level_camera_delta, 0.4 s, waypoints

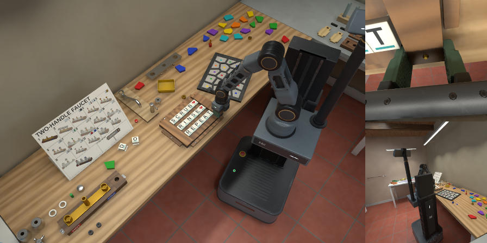R 189 1384 1033, 0 100 0, 68 0 73, 46. Base. Camera 1419, -1 82 57, 100 1 0

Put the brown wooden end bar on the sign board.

R500506500500500500515 B500500500
